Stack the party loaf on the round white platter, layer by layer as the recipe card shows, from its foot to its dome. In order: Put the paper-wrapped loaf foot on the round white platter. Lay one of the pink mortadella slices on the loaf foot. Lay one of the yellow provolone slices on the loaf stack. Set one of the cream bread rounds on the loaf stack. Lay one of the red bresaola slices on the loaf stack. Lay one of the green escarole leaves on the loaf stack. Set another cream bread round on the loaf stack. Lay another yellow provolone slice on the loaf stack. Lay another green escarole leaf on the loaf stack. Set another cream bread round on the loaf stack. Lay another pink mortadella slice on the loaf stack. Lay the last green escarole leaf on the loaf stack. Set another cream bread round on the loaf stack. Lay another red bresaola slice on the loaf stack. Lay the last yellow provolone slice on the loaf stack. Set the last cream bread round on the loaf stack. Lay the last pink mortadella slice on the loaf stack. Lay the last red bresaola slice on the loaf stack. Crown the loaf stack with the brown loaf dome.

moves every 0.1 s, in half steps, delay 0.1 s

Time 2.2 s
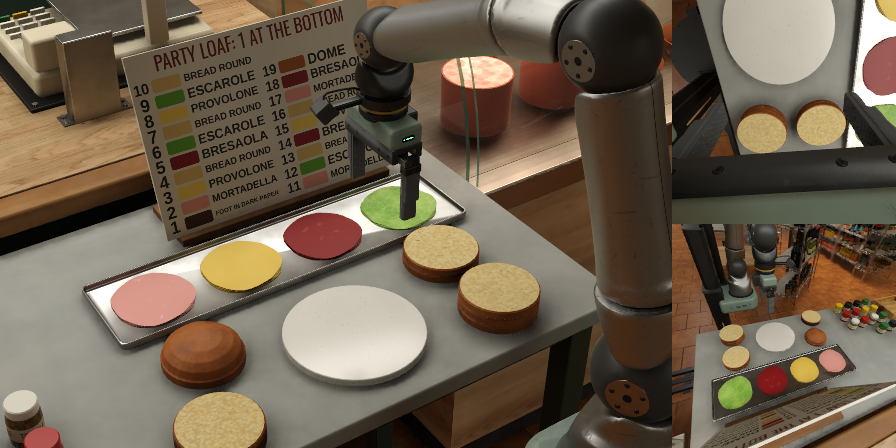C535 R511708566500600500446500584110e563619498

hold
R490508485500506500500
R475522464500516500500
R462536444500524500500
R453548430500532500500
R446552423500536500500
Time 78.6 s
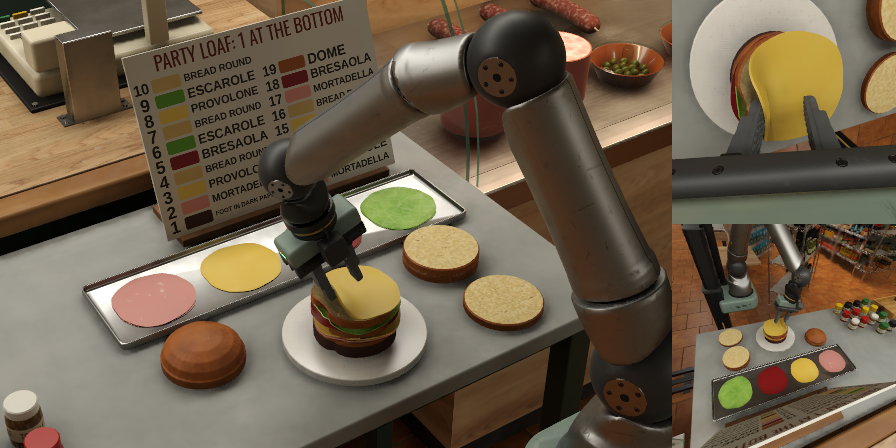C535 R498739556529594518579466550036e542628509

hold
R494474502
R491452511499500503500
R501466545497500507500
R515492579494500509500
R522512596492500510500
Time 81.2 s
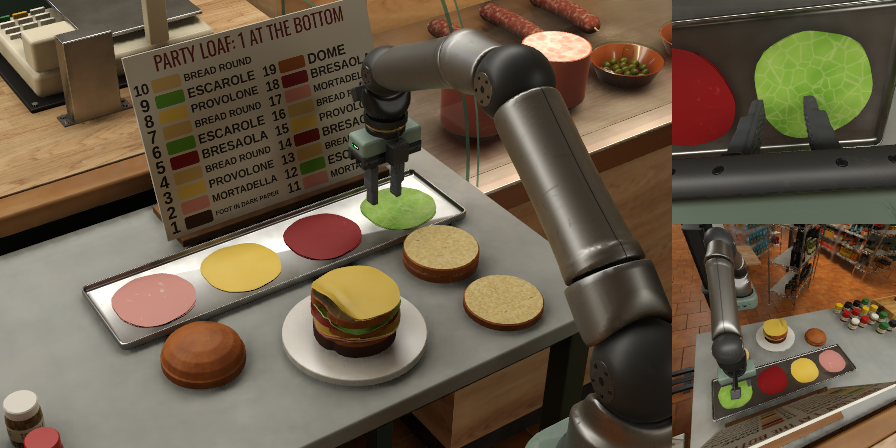C535 R514757635500600500585500553036e551663560

R501526502
R500522500
R500512500
hold
R500502500500500500497
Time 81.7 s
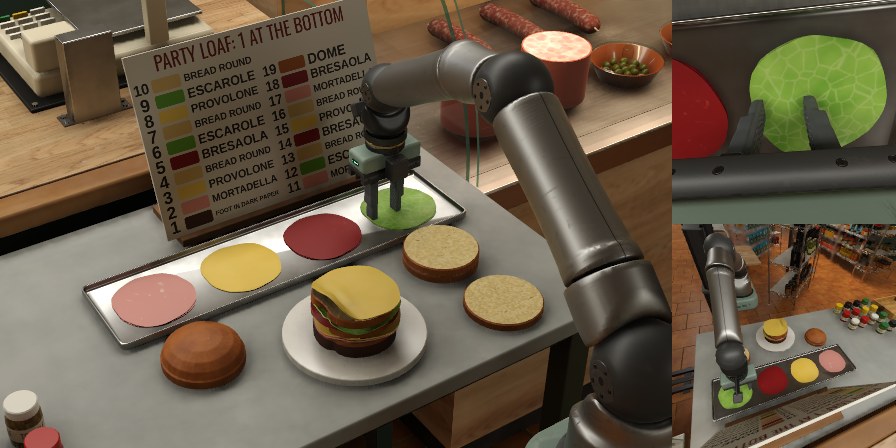C535 R514763635500600500585500553036e551666562

hold
hold
R500502500500500500497
R500502500500500500493
hold
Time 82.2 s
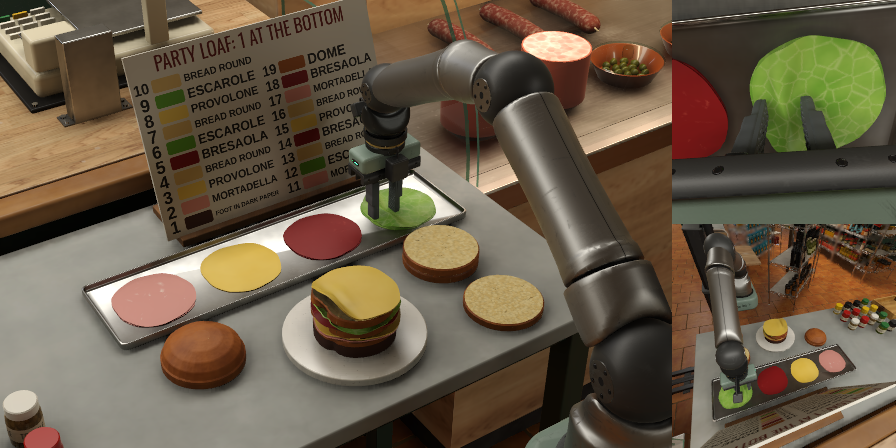C535 R514763635500600500585500553026e551666562

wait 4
R500500500
hold
R500500500500500500490
R500500500500500500490
R500500500500500500494
hold
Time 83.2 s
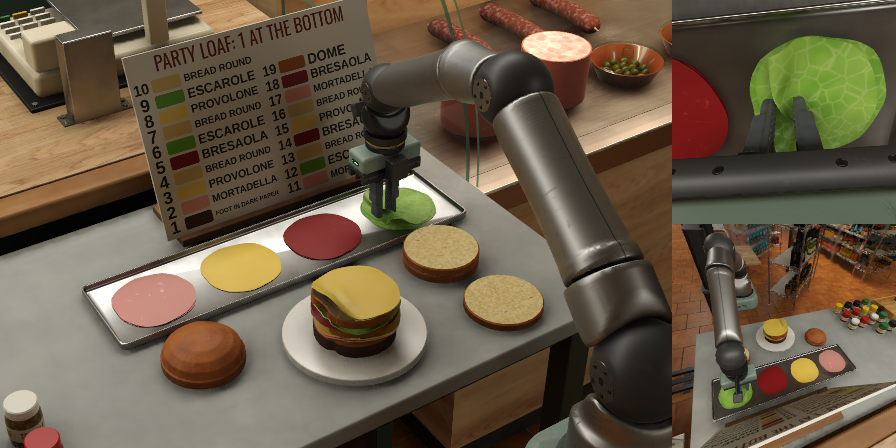C535 R514763635500600500585500553016e551666562

hold
hold
hold
R500496500
R500494500
R500496500
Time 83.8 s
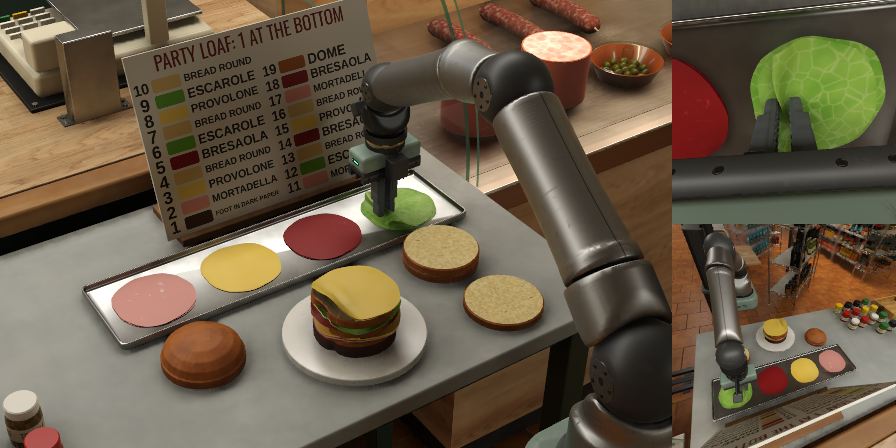C535 R514762635500600500585500553010e551666561

R500498500500500500495
R500496500500500500495
hold
hold
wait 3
R501486502
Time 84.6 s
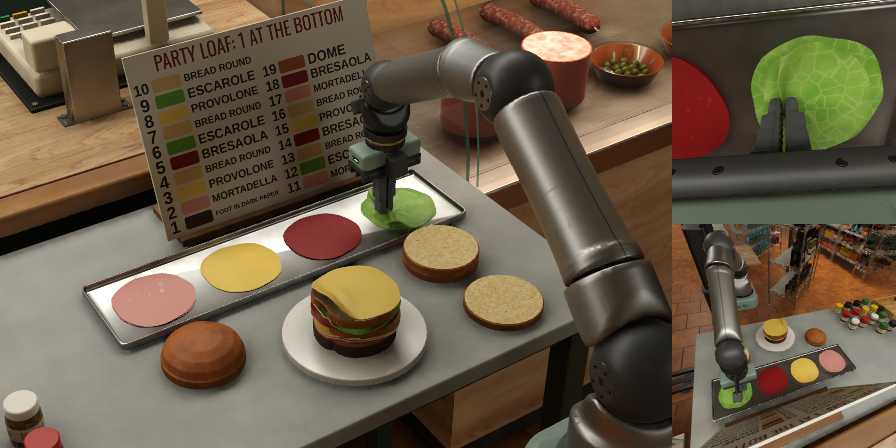C535 R514762635500600500585500553003e551665561

R504468502
R509448506
R514432510
R514416507
R514410495
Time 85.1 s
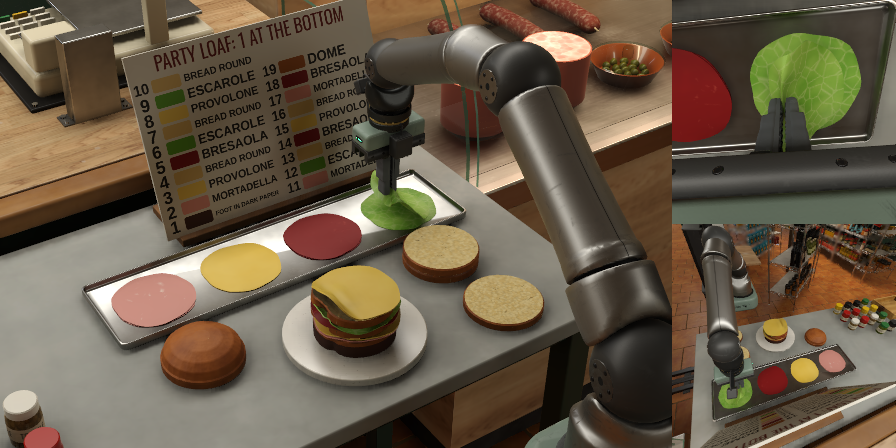C535 R516751636500600500585500553003e553661559

R511424463
R508444430
R506460409
R503474401
R504478398e522436429
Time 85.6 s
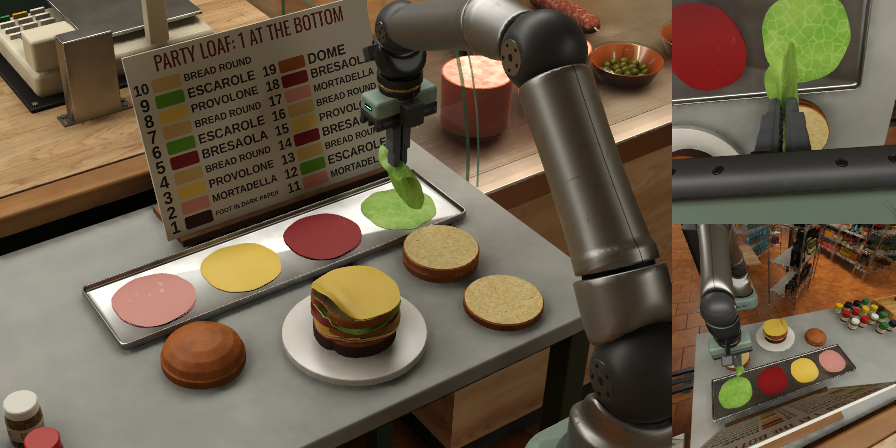C535 R519732620500600501585500553003e558640542

R504478398
R505478400
R502478400
R503478401
R505480407
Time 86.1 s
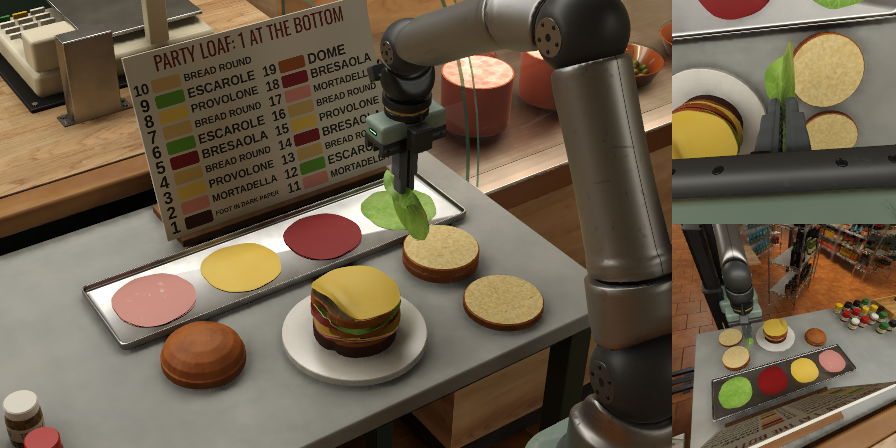C535 R520726595500600501585500553003e563628525

R503482418
R502484431
R503488447
R502492460
R500496478
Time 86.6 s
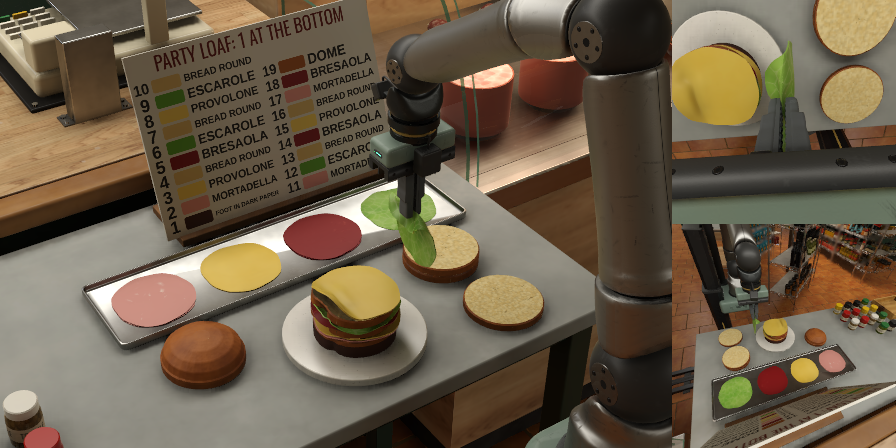C535 R521721573500600501585500553003e568620506

hold
hold
hold
hold
hold
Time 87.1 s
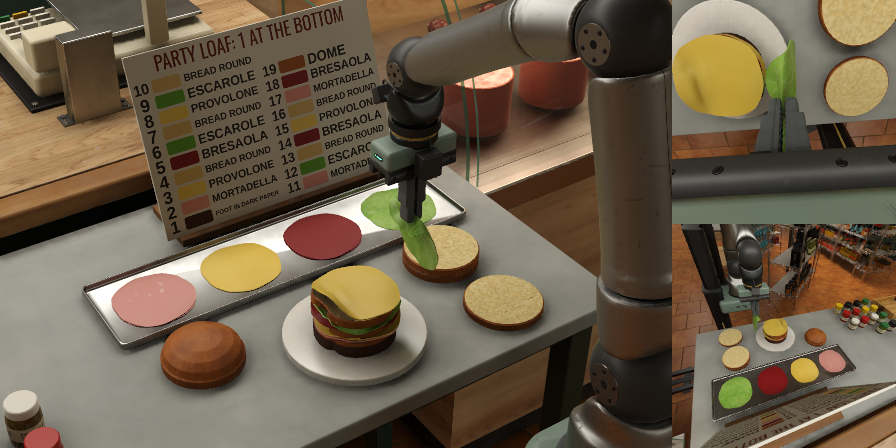C535 R521721571500600500585500553003e568620506

hold
R482510488
R463520477
R451528470
R447530468
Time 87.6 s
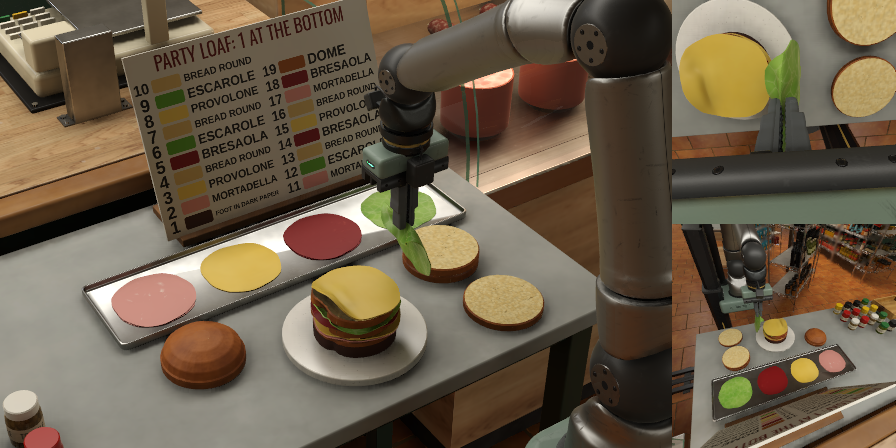C535 R517723569500600500585500553003e567620507

R445532465
R446534466e477510520
R449538467
R451540470
R455540470
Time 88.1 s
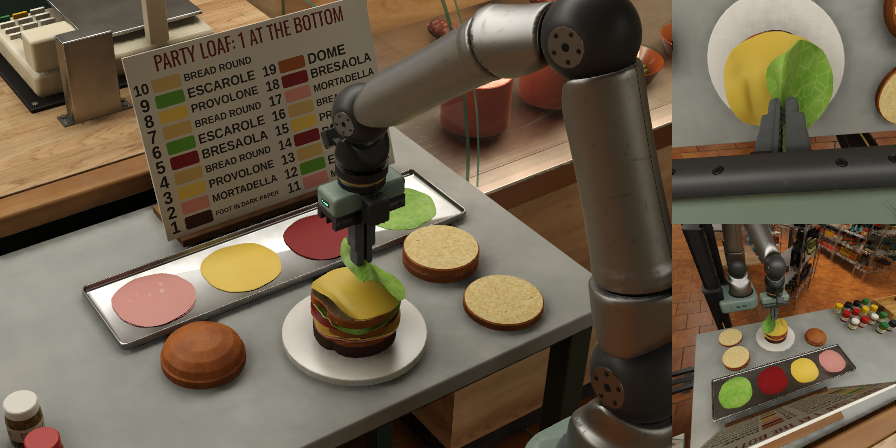C535 R502733559500600500585500553003e560623511

R465538477
R483534490
R499528498498500501533
R503514501
R501504502500500500500
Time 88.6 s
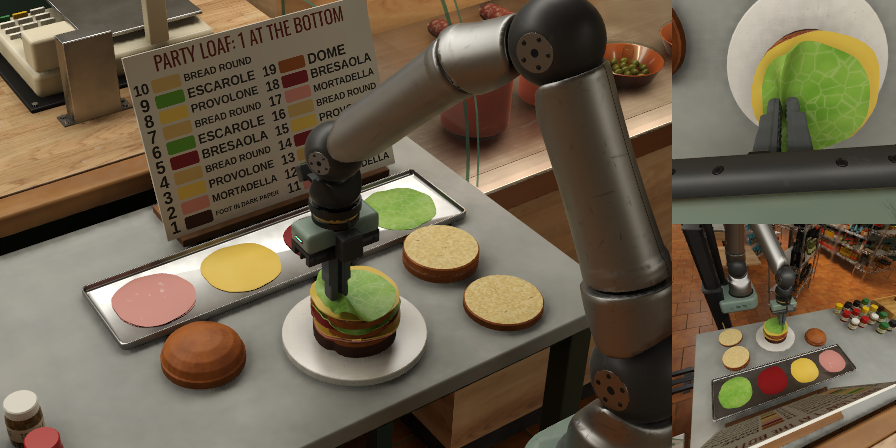C535 R495743555500600500585500553020e553626515

hold
hold
hold
R506476501
R514454503502500499508
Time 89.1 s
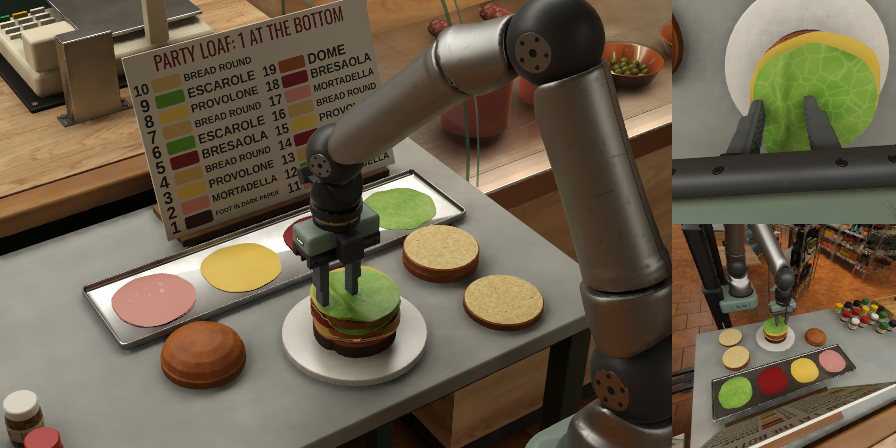C535 R496741555500600500585500553036e554626515

R544460511502500496500
R574480520503500493500
R590492526504500495500
R592498525506500494500
R594508525504500492500
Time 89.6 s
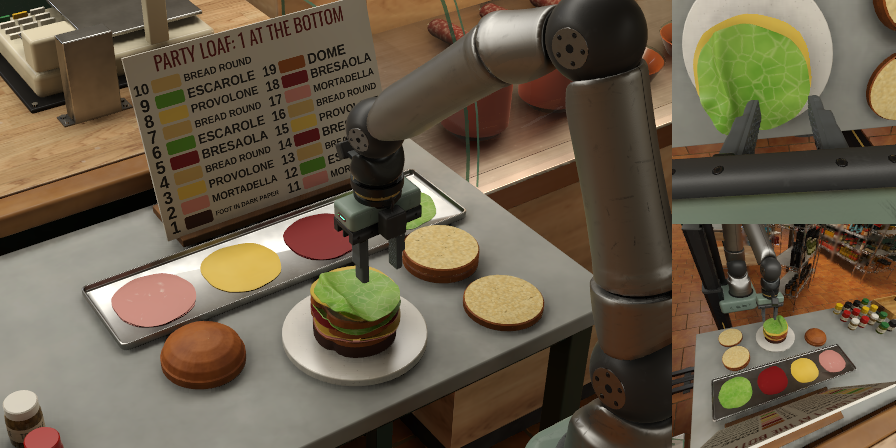C535 R513735560504600503585495553044e561622509

R593516524503500491500
R589528524504500492500
R583540523504500492500
R572548521504500492500e503506527
R557552517504500492500e500510532
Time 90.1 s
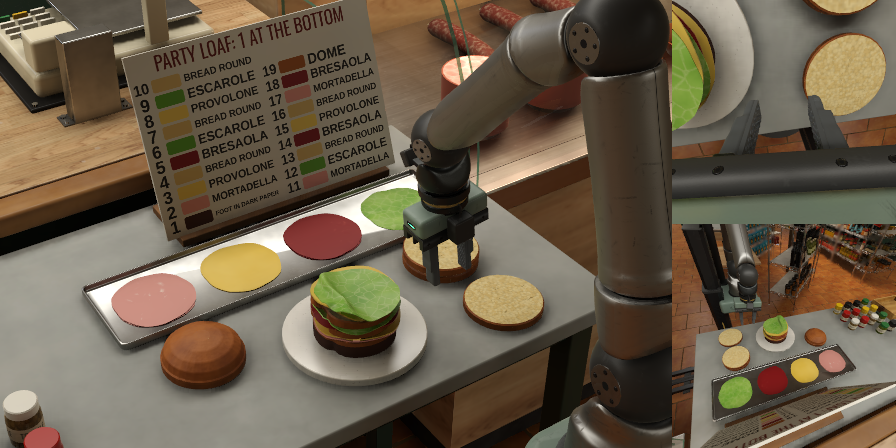C535 R537743566511599507584487553044e566621508

R542544512504500495500e495510528
R528534505502500496500
R514518503
hold
hold
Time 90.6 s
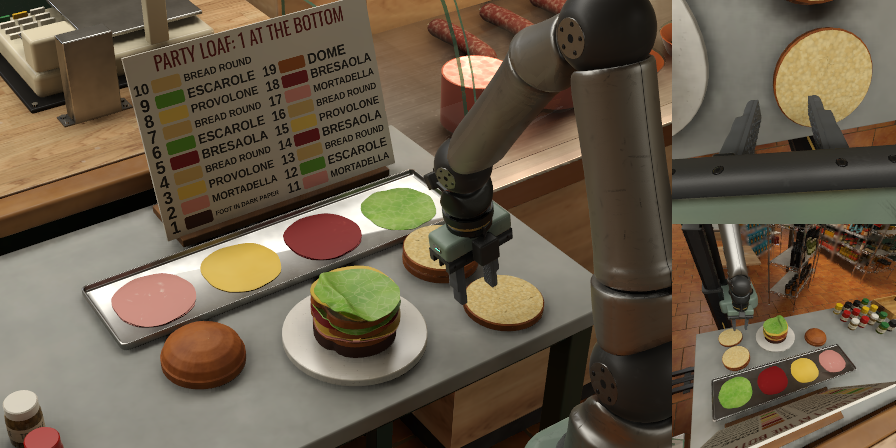C535 R546752569514599509583483553044e565623515

R505522504
R510546508
R507550507
R505542504502500499490
R507526503
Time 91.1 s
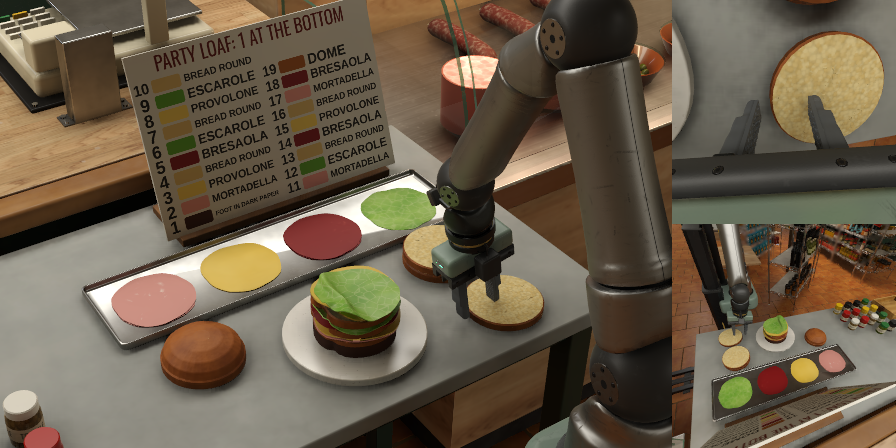C535 R547761570515599509583483553044e562626521

R506508506500500500482
R508502504
R508502504500500500474
R509502506
R509500506501500502490
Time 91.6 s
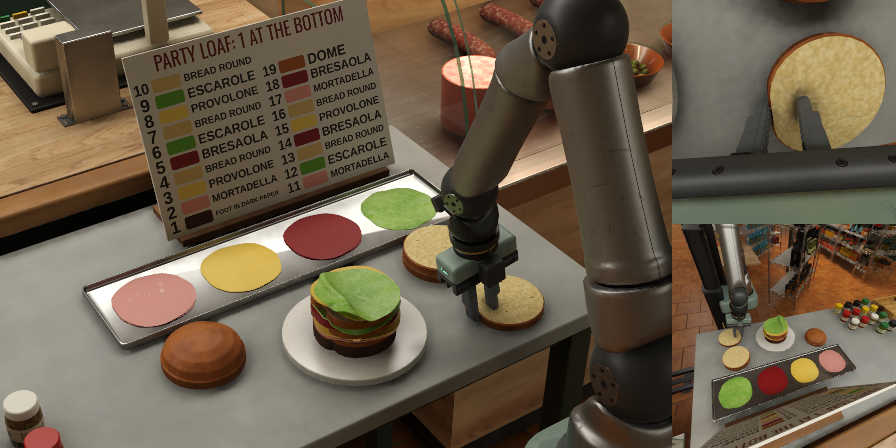C535 R549763571515598509583482553019e561628524

R508500504
R508500504500500500497
hold
hold
hold
